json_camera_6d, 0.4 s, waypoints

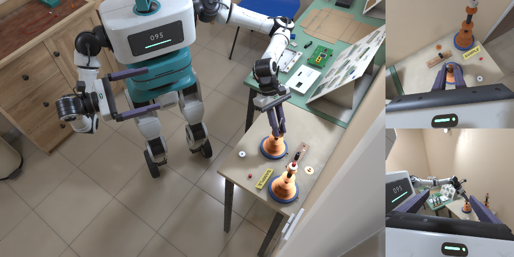R -136 -129 933, 94 -27 18, 32 88 -35, 128. L 329 10 1107, 32 84 43, -86 45 -23, 20. Base. Camera 1074, -8 -57 -82
{"right": {"position": [-0.136, -0.129, 0.933], "rotation": [0.067, -0.391, -0.918, 0.322, 0.879, -0.352], "gripper": 0.128}, "left": {"position": [0.329, 0.010, 1.107], "rotation": [0.391, 0.300, -0.870, -0.862, 0.449, -0.233], "gripper": 0.020}, "base": [0.000, 0.000, 0.000]}

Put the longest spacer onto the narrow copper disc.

{"right": {"position": [-0.136, -0.129, 0.934], "rotation": [0.066, -0.391, -0.918, 0.320, 0.880, -0.352], "gripper": 0.128}, "left": {"position": [0.321, -0.005, 1.107], "rotation": [0.396, 0.298, -0.868, -0.858, 0.456, -0.235], "gripper": 0.032}, "base": [0.000, 0.000, 0.001]}
